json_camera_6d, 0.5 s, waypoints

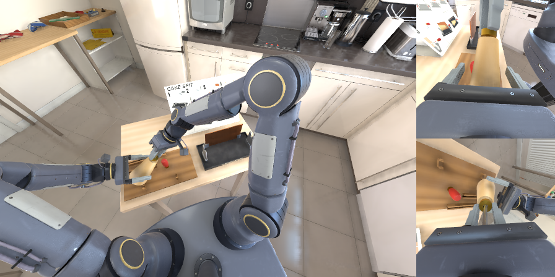R -220 70 602, -61 62 49, -51 15 -84, 29. L -274 128 647, 88 -3 47, 33 77 -55, 95. Base. Camera 1475, 0 -59 -81
{"right": {"position": [-0.220, 0.070, 0.602], "rotation": [0.600, 0.768, -0.225, -0.513, 0.153, -0.845], "gripper": 0.029}, "left": {"position": [-0.274, 0.128, 0.647], "rotation": [0.344, -0.640, -0.687, 0.325, 0.767, -0.553], "gripper": 0.095}, "base": [0.000, 0.000, 0.000]}

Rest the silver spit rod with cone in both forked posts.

{"right": {"position": [-0.221, 0.070, 0.602], "rotation": [0.593, 0.772, -0.229, -0.521, 0.150, -0.840], "gripper": 0.024}, "left": {"position": [-0.274, 0.128, 0.647], "rotation": [0.344, -0.640, -0.687, 0.326, 0.767, -0.552], "gripper": 0.046}, "base": [0.000, 0.000, 0.000]}
